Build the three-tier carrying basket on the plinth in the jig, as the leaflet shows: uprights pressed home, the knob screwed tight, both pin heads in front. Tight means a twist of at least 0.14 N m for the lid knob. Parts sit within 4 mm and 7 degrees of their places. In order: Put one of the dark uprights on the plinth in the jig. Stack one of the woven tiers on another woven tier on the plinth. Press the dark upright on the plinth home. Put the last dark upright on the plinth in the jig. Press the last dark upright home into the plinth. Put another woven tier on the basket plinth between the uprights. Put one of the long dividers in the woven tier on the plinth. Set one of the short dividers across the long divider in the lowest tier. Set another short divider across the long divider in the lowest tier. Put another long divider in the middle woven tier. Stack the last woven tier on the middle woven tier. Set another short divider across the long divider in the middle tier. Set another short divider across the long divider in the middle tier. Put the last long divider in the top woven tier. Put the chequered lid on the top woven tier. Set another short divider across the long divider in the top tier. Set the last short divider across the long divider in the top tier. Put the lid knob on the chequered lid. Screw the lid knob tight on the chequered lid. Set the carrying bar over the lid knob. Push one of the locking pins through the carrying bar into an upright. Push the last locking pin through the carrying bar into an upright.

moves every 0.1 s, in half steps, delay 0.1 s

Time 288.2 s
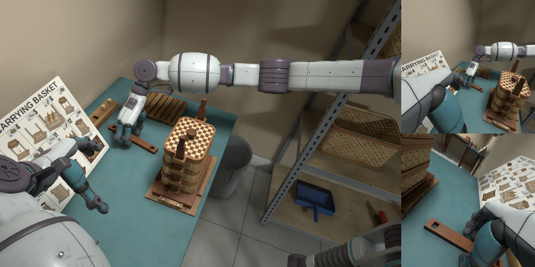C544 R461694434501600500450500413041t521527653i534588655m509588655e579618449 L459634345554581521536500407119t521526645i530358646m505357648e520602235

hold
Rt501502500i500496500m500496500
Rt501504500i500494500m500495500
Ri500494500m500495500
Rt500504500i500494500m500495500
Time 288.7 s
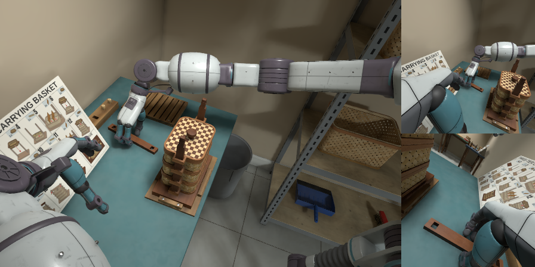C544 R461693434501600500450500413034t521530653i534584655m509584655e579618449 L459634345554581521536500407119t521526645i530358646m505357648e520602235

Rt500503500i500494500m500495500
Rt500503500i500494500m500495500
Rt500504500i500494500m500495500
Rt500501500i500499500m500495500
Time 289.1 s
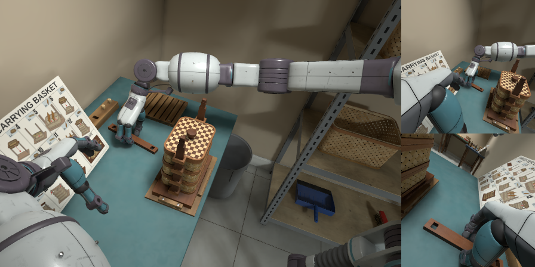C544 R461693434501600500450500413025t522533653i534578655m509579655e579618449 L459634345554581521536500407119t521526645i530358646m505357648e520602235

Ri500498500m500499500
R500500500t500507498i499496498m499498498
Rt501514496i499493497m499495497
Rt501517496i499491497m499493497
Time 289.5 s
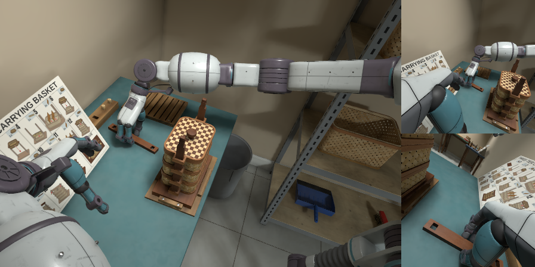C544 R461693434501600500450500413022t521533653i534575655m509577654e579618449 L459635345554581521536500407119t521526645i530358646m505357648e520602235

R500494500
R500484500
R502470498500502500500m500493497e509488520
R505458495500504500500t502516496e520486529
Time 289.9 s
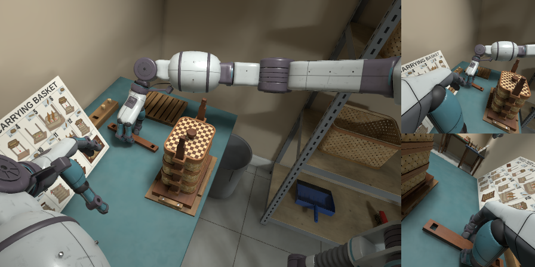C544 R461692434501600500450500413021t521534653i534575655m509576654e579617449 L458634345554581521536500407119t521526645i530358646m505357648e520602235

R509444491500512500500e534488540
R517428484498522500500e549490548
R522416479498530502500e556486554
R525410474498534502500e556480554
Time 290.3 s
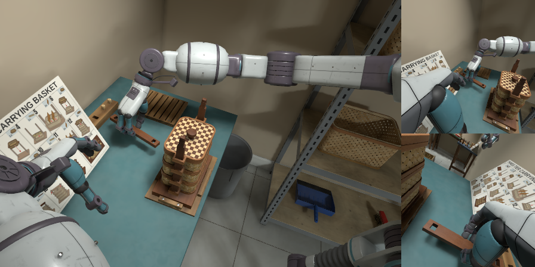C544 R464678432501600500440500420021t521534653i534575655m509576654e586615458 L458634345554581521536500407119t521526645i530358646m505357648e520602235

R525408472498536500500
R523408471498536500500
R516404474498536500500
R512400476498536500500
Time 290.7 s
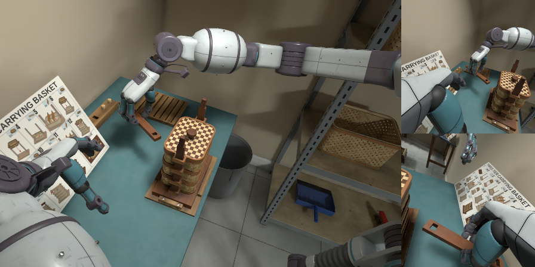C544 R468661426500600500424500436021t521534653i534575655m509576654e596610468 L459635345554581521536500407119t521526645i530358646m505357648e520602235

R514402476500536500500
R519408473500536500500
R529420470498536500500 L500500500
R540430466498536500500e515474521
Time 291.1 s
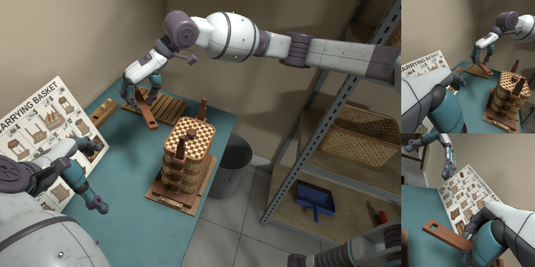C544 R473638420500600500408500461021t521534653i534575655m509576654e600604473 L459635345555581521536500407119t521526645i530358646m505357648e520602235

R553442462500536498500
R561450459500536498500
R568456456498536500500
R572460455498538500500
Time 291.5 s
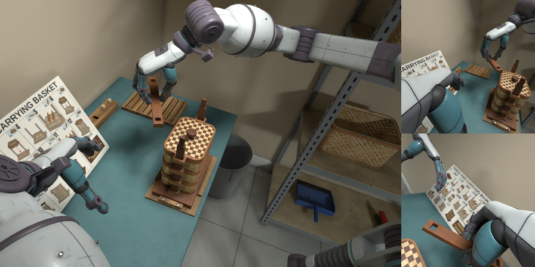C544 R484626412500600500401500487021t521534653i534575655m509576654e603599477 L458634345554581521536500407119t521526645i530358646m505357648e520602235

R574464453500536498500
R576468454500536498500
R572474457500534498500
R565480462501530496500e485496494
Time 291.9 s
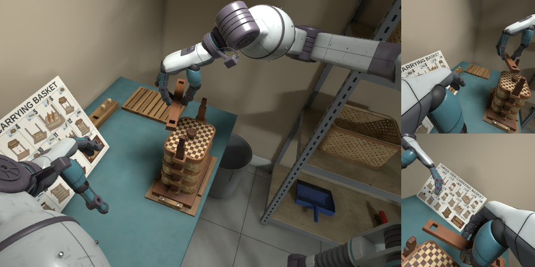C544 R500619403499600499401499514021t521534653i534575655m509576654e605599478 L458634345554581521536500407119t521526645i530358646m505357648e520602235

R554488468501524496500e483496493
R543496474500518498500e485500492
R529508480501512496500
R512512490
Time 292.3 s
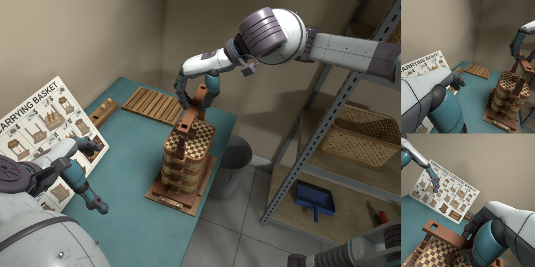C544 R511617397499600499405499531021t521534653i534575655m509576654e603599477 L459635345555581521536500407119t521526645i530358646m505357648e520602235

R502512498500502498500
R500508500
hold
hold
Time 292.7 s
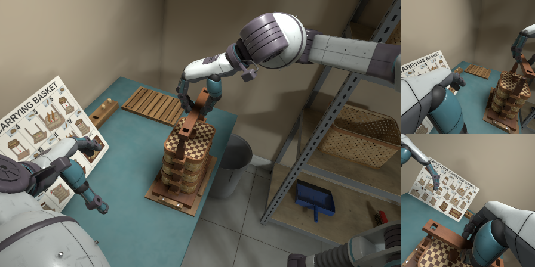C544 R512619396500600500405500532021t521534653i534575655m509576654e603601477 L458634345554581521536500407119t521526645i530358646m505357648e520602235

hold
R498506502498502498500
R495514503497506495500
R497516504t503516496i498491497
R500514502
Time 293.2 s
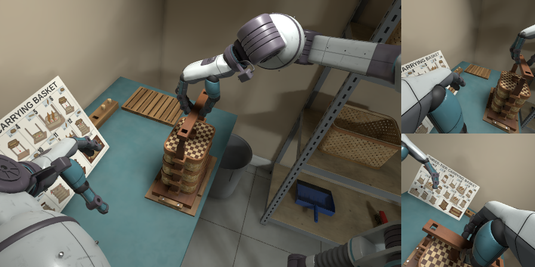C544 R512620396502600498406502535021t521534653i534575655m509576654e602601476 L458634345554581521536500407119t521526645i530358646m505357648e520602235

R500512500
R500512500
R500512500
R500512500
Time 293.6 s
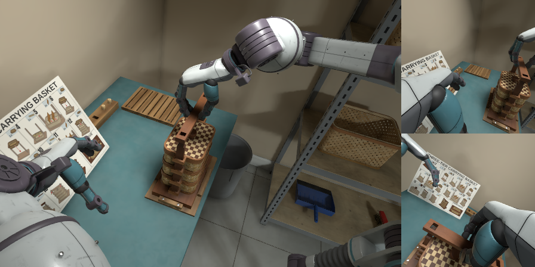C544 R512623397502600498406503535021t522534653i534575655m509576654e603603476 L459634345554581521536500407119t521526645i530358646m505357648e520602235

R500508500
hold
hold
R500494500498500500500
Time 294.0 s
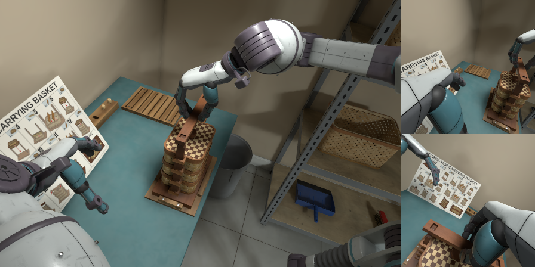C544 R512624397502600498406502535021t522534653i534575655m509576654e604603476 L458634345554581521536500407119t521526645i530358646m505357648e520602235

R500486502496500501500
R500478502494500501500
R502474502494500501500
R500478502496498501500
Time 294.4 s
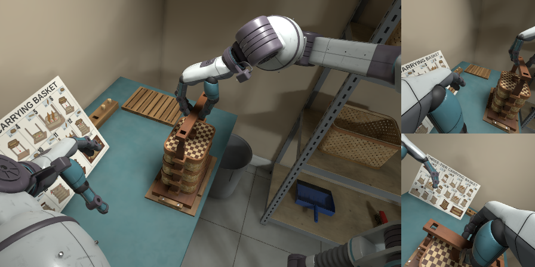C544 R512621397502600495406503534021t522534653i534575655m509576654e604603477 L458634345554581521536500407119t521526645i530358646m505357648e520602235

R500486502496498501500
R500494500
hold
hold
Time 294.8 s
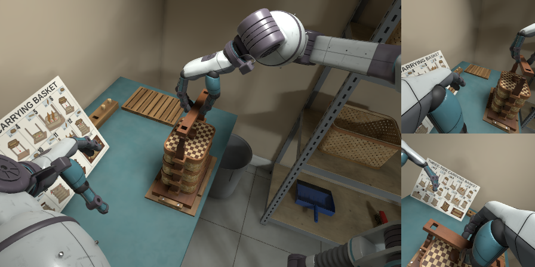C544 R512619397501600493406503534021t522534653i534575655m509576654e605602477 L458634345554581521536500407119t521526645i530358646m505357648e520602235

R498506498504500499500
R499510496509498497500
R501512496507498497500
R500512498
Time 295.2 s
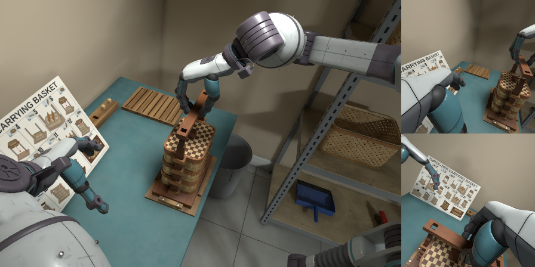C544 R512620396502600496406503533021t522534653i534575655m509576654e604602477 L459634345554581521536500407119t521526645i530358646m505357648e520602235

R500514500
R500514502
R502514502
R500514500m500494498e506498503
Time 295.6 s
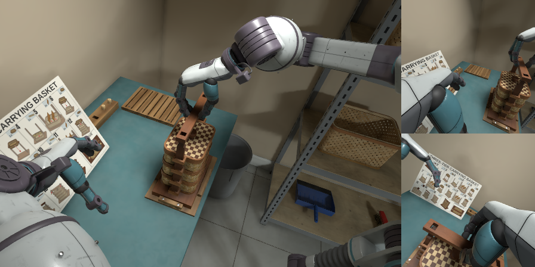C544 R512623397503600497406504533021t522534653i534575655m509576654e604603476 L458634345554581521536500407119t521526645i530358646m505357648e520602235

hold
hold
hold
R500506500
R500514500
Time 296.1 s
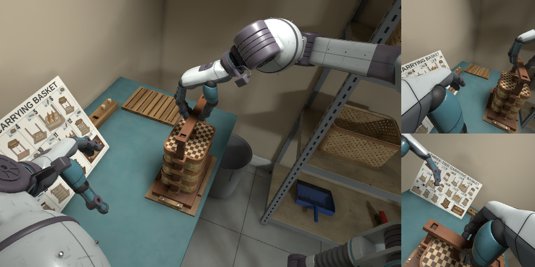C544 R512624397503600497406504533021t522534653i534575655m510576654e605603477 L458634345554581521536500407119t521526645i530358646m505357648e520602235

R500522500502500500500
R500524500
R500520500
R500514500
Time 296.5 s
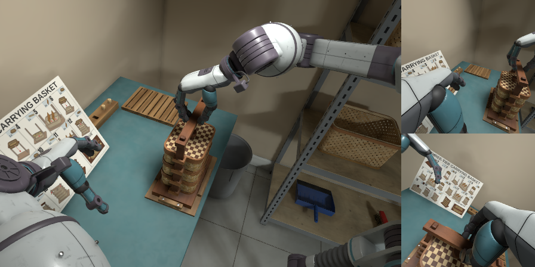C544 R512628397502600497406503533021t522534653i534575655m510576654e606605476 L458634345554581521536500407119t521526645i530358646m505357648e520602235

hold
hold
R500502500
hold
Rt501513497i499494498m499496499
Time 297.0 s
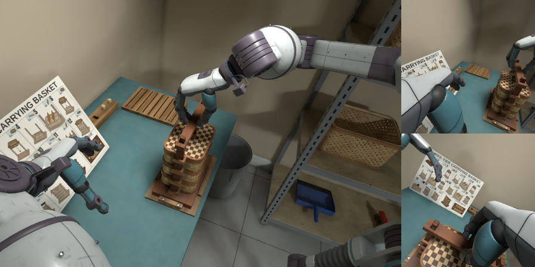C544 R512630397502600498406503533021t522534653i534575655m510576654e606605476 L459634345554581521536500407119t521526645i530358646m505357648e520602235

Rt500504499i500498499m500499499
Rt500499500i500501500m500501500
hold
Rt500499500i500501500m500501500
Rm500501500
Rt500497500i500503500m500503500
Rt500493500i500508500m500508500
Rt500493500i500510500m500509500
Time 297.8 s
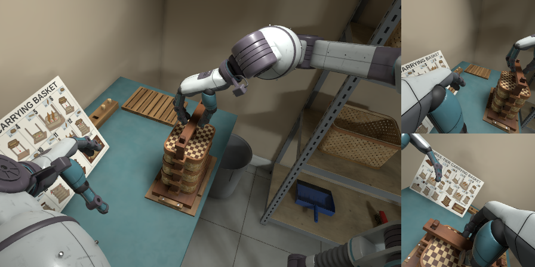C544 R512630397502600497406503533028t522531653i534579655m510580654e606605476 L458634345554581521536500407119t521526645i530358646m505357648e520602235

Rt500497500
Rt500501500
Rt500502500
R500498500t500502500
R500490500
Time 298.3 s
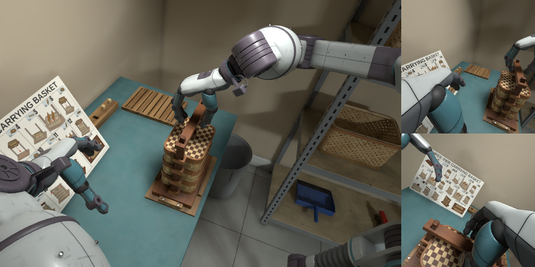C544 R512630397502600497406503533040t522527653i534588655m510588654e606605476 L458634345554581521536500407119t521526645i530358646m505357648e520602235

R500480500
R500468500
R500462500
R500468500
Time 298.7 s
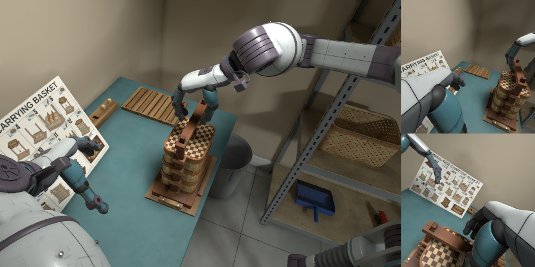C544 R512627397502600497406503533039t522528653i534588655m510588654e605604476 L458634345554581521536500407119t521526645i530358646m505357648e520602235

R500480500
R500490500
hold
hold
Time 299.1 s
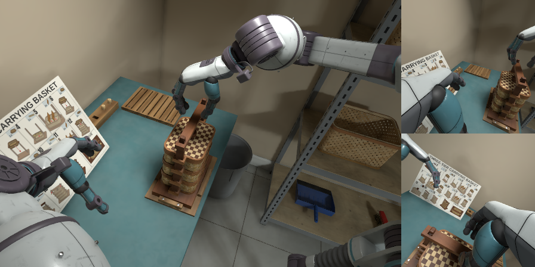C544 R512621397502600497406503533039t522528653i534588655m510588654e603602476 L458634345554581521536500407119t521526645i530358646m505357648e520602235

hold
Rt500499501i500502501m499499500
Rt500490502i498512502m498491496
Rt500476502i494526502m498477475
Rt500466499i493530499m499469452
Rt500471498i491525497m500480450
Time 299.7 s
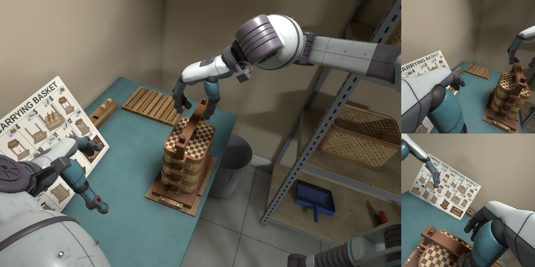C544 R512621397502600497406503533051t521517655i532602657m508575645e603602476 L458634345554581521536500407119t521526645i530358646m505357648e520602235

Rt500481497i493516496m501494471
Rm501498490
Rm501499494
hold
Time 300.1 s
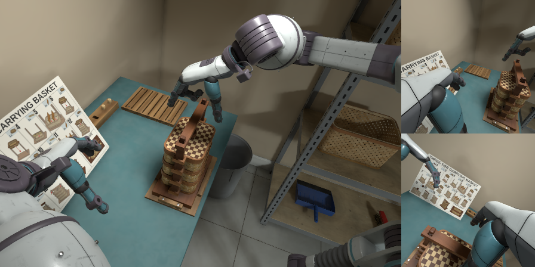C544 R512621397502600498406503533084t521488652i523628654m508555598e603602476 L458634345554581521536500407119t521526645i530358646m505357648e520602235

Rt500504501i500496501m500500497
R495502503t500508502i500491502
R488502510500496500500t500510501i500488501
R474506522503488496500t500511500i500488500
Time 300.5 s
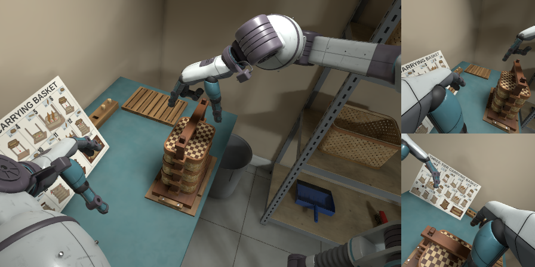C544 R511621397502600498406503533079t522490653i522624654m508554593e603602476 L458634345554581521536500407119t521526645i530358646m505357648e520602235

R460510536505482495500t500511500i500490500
R446514548505476495500t499510500i499491500e506482511
R434520558505472495500t500510500i500490500e505482509
R427524565507468497500t500511500i500489500e501486506
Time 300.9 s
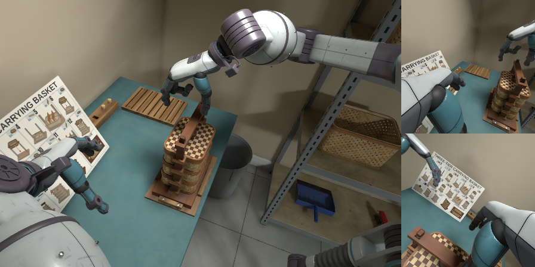C544 R505623402505600500403505524060t522503653i522611655m508554593e604600478 L459634345554581521536500407119t521526645i530358646m505357648e520602235

R426528567509468497500t500510500i500489500
R428536569510468500500t500510500i500489500
R428538567510468502500t500510500i501489500
R431542566511468506500t500509500i501489500
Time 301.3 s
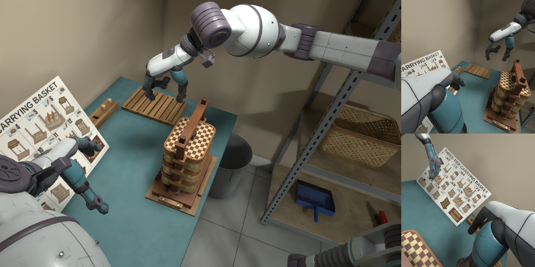C544 R488630418508599509400508498038t521517653i522595655m508554593e603598478 L459635345554581521536500407119t521526645i530358646m505357648e520602235

R433542566513470508500t500509500i501490500
R434544568513472508500t500510500i500495500
R434544568513474508500t500500499
R435548566515478510500t501503499i501494499m500500498e484504489
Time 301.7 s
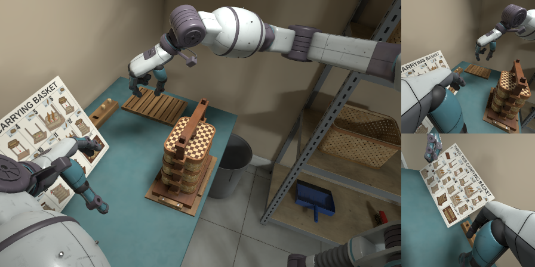C544 R473638433502598518403506477020t521528654i523584655m508554593e600599476 L459634345554581521536500407119t521526645i530358646m505357648e520602235

R435550564516480511500t500501500i500499500m500501500e482504487
R435550564516482513500t500504500m500500501e480508485
R437550565516484513500t500504500i500501500m500500501
R437554563516486513500t500501500i500498500
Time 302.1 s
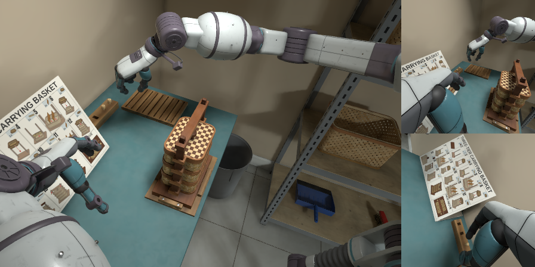C544 R459648447492596528407503463017t522531653i523582655m508555593e596600473 L458634345554581521536500407119t521526645i530358646m505357648e520602235

R437552565518486513500t500504499i501494499m500500497
R437554563518488513500t500501500i500501500m500501500
R437556563518490513500t500503500i500499500m500500501
R442556556518490513500t499500501i499503501
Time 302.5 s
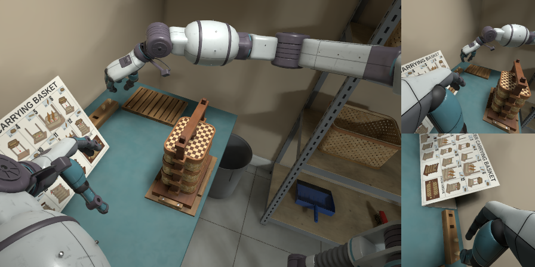C544 R445659461481591538411501454012t522534653i524579654m508555591e589603467 L458634345554581521536500407119t521526645i530358646m505357648e520602235

R449552551518492513500
R459548538516494511500t500499500
R472544526511496508500
R486536514507498505500
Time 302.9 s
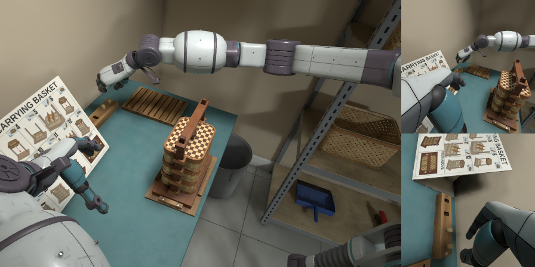C544 R433670473472584547414499449013t521534653i523581655m508554593e581606459 L458634345554581521536500407119t521526645i530358646m505357648e520602235

R493526505
R498516500
hold
hold
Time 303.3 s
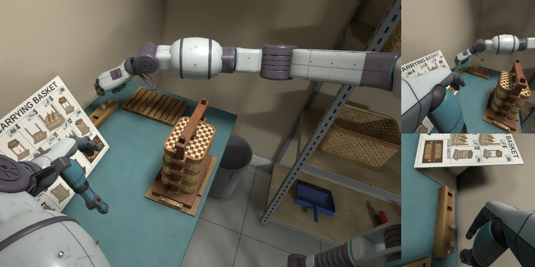C544 R431676475470582549414499448014t521534653i523581655m508554593e579608456 L458634345554581521536500407119t521526645i530358646m505357648e520602235

hold
hold
Re503518492
Re505532483
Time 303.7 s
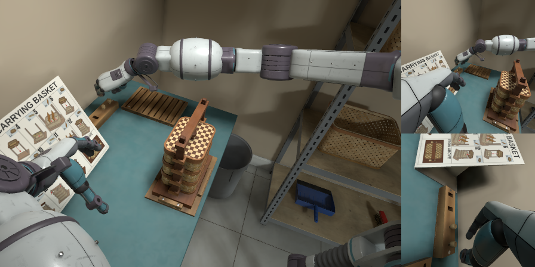C544 R431676475470582549414499448014t521534653i523581655m508554593e579608456 L458634345554581521536500407119t521526645i530358646m505357648e520602235

Re504538478
Re502532478
Re500532476
Re500534474
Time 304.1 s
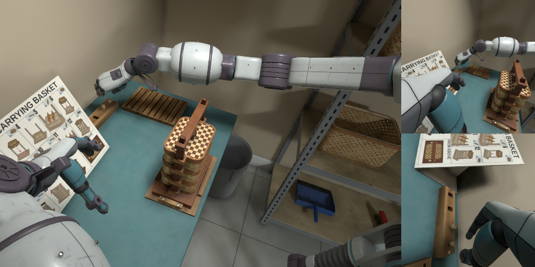C544 R431676474469582548414499448014t521534653i523581655m508554593e580615452 L458634345554581521536500407119t521526645i530358646m505357648e520602235

Re499532471
R500502500e497532469
Re497528469
Re495526469
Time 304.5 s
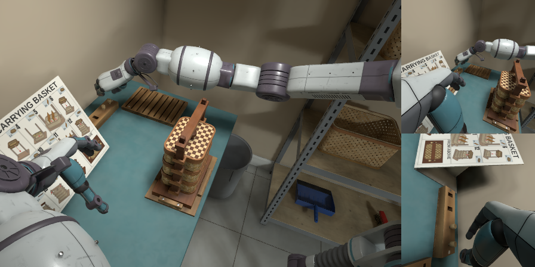C544 R431676475469582548415499448014t521534653i523581655m508554593e579622446 L458634345554581521536500407119t521526645i530358646m505357648e520602235

hold
R500500500
hold
hold
R500510500
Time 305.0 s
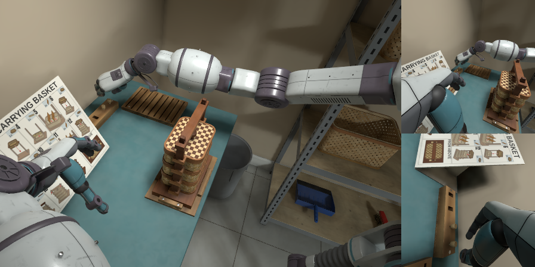C544 R431676475469582549414499448014t521534653i523581655m508554593e579625442 L458634345554581521536500407119t521526645i530358646m505357648e520602235

R500522500
R500536500
R500542502498500500500
R500536500
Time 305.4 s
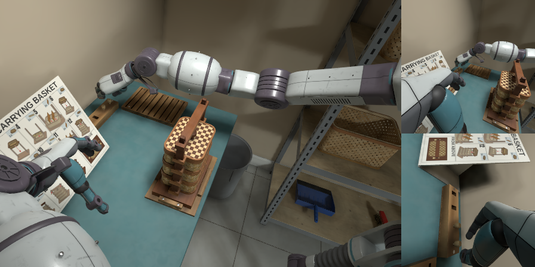C544 R431679475470582549414499448014t521534653i523581655m508554593e578626441 L459634345554581521536500407119t521526645i530358646m505357648e520602235

R500524500
hold
hold
hold
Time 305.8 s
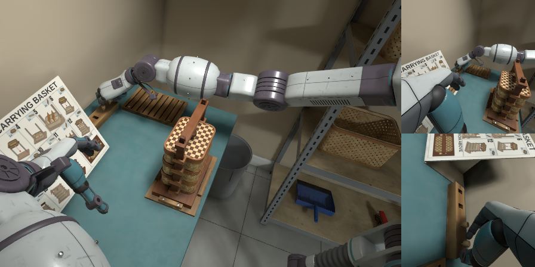C544 R431686475470582548414499448014t521534653i523581655m508554593e577626439 L458634345554581521536500407119t521526645i530358646m505357648e520602235

Rt500503500i501495500
Rt500505500i501494500
Ri501494500
Rt500504500i501494500
